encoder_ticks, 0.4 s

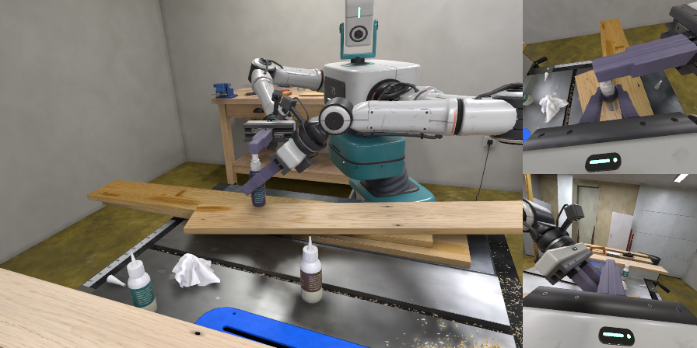R joints 105 -7 -111 94 -23 -36 -48, 436 334 200, 38 93 1, 93 -38 1, 0. L joints 67 103 -63 129 -79 40 -5, 450 328 108, 66 -39 -64, -50 -86 0, 33. Torso joints 325. Camera 491 1056 424, -8 -93 -37, -99 12 -8
3240,1967,787,3119,1784,1641,1506,0,2811,3225,1335,3520,1146,2508,1995,33,325

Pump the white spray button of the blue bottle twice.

3241,1967,787,3119,1790,1644,1503,0,2811,3227,1334,3521,1149,2509,1992,23,325
